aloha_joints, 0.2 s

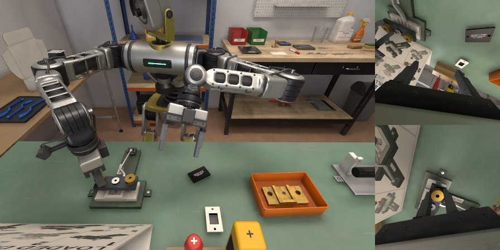R joints 94 13 -94 66 -85 89 97, 534 -51 942, 0 0 -100, -70 -71 0, 28. L joints 89 56 -79 132 -121 83 -87, 451 166 1016, 64 -8 -76, -19 95 -26, 90. Torso joints 379. Base. Camera 811 259 1384, -78 -15 -60, -19 98 0
[1.555, 0.972, -1.382, 2.309, -2.113, 1.450, -1.513, 0.82, 1.645, 0.224, -1.640, 1.152, -1.484, 1.552, 1.699, 0.26, 0.379, 0.000, 0.000, 0.000]

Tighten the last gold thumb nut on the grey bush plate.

[1.555, 0.973, -1.382, 2.309, -2.113, 1.450, -1.513, 0.82, 1.648, 0.224, -1.645, 1.151, -1.480, 1.550, 1.987, 0.00, 0.379, 0.000, 0.000, 0.000]
